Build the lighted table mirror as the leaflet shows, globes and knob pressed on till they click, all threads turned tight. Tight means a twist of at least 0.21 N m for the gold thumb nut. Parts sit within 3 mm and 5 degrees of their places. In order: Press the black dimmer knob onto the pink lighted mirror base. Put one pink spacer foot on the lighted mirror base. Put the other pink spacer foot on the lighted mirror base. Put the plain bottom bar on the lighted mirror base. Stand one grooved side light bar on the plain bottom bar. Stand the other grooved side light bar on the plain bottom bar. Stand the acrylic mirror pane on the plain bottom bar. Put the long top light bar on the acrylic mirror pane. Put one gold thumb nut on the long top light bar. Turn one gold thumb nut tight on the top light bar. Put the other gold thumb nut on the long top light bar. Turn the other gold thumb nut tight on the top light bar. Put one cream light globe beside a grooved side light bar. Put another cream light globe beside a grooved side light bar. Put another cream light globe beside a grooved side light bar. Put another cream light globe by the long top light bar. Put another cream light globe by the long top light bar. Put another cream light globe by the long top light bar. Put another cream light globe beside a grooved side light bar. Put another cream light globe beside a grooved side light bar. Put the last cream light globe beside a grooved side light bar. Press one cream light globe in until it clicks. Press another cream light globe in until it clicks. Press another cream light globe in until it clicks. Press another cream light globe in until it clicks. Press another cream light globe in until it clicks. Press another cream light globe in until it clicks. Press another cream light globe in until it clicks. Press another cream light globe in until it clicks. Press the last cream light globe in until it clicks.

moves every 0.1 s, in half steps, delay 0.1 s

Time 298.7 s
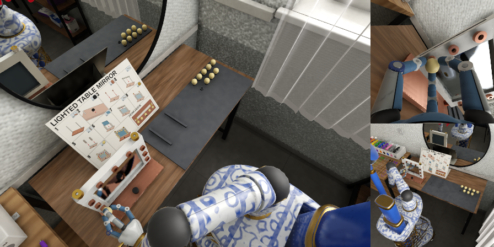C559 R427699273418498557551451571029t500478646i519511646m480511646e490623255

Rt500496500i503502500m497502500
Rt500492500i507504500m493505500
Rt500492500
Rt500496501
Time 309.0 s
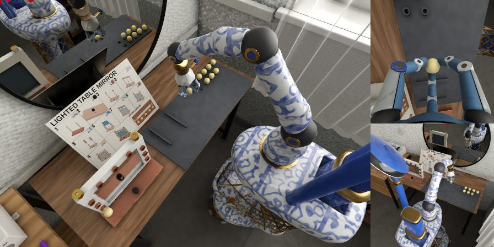C559 R503689408521597511539502408025t500480646i518511646m482510646e549590363

R480466360522454474500
R477470360525450474500
R474474360528448477500
R471476360531448482500
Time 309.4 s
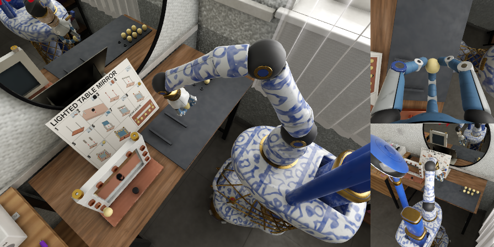C559 R498681376531587538570506429025t500480646i518511646m482510646e546585340

R473478361533446487500
R471480363533446489500
R466484363534446495500
R462486365533446502500
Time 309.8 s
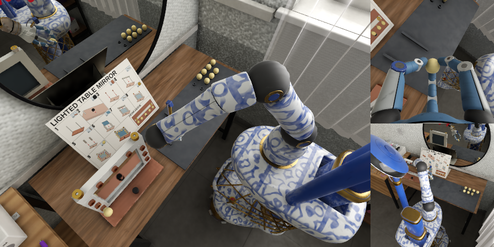C559 R491676348518572567592512463025t500480646i518511646m482510646e544587322

R456490368527448508500
R451494371523450513500
R443500378521452516500
R437506381517454517500
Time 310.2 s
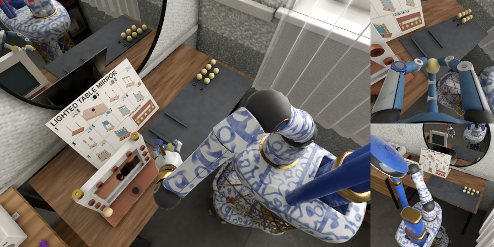C559 R482673324490559580598521497025t500480646i518511646m482510646e544591310

R429512387511456521500
R421518393507458519500
R413522399504460520500
R409526404501462520500
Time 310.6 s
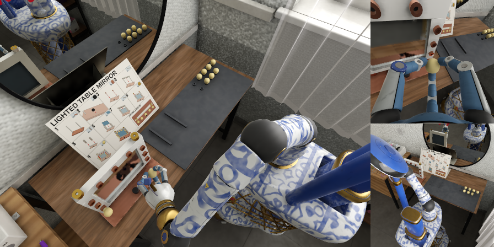C559 R467675299458547578590532529025t500480646i518511646m482510646e541601296

R408528405498462520500
R408528408498464520500
R411524419500466518500
R421520436500470516500
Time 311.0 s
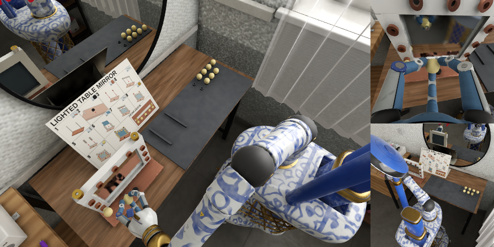C559 R447680278434539565575543551025t500480646i518511646m482510646e537614287

R436512470498480511500
R453506499498490506500
R474500512
hold
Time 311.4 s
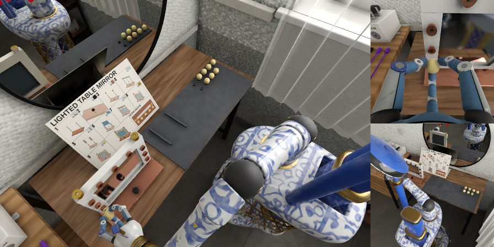C559 R434682269423533555564548560025t500480646i518511646m482510646e534624284

hold
R499500502
hold
Rt500510495i488493494m513494494
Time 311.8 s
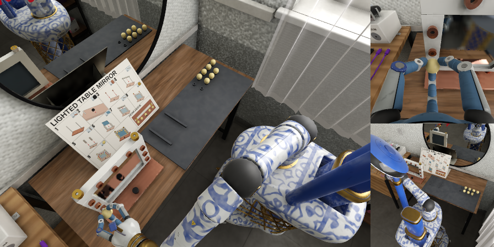C559 R432682270423533554563548561025t500480646i518511646m482510646e534624284

R499500502
R491500508
R484500512502502501500
R482500511
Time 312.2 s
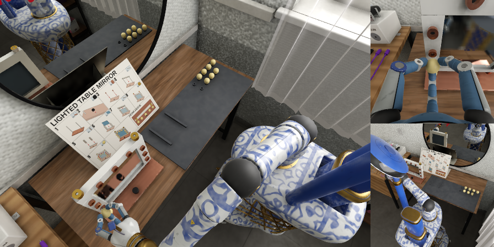C559 R431682271423533554563548561025t500481646i518511646m482511646e533624285

R488498508
R493496505
R496494505
R497496503502500504500
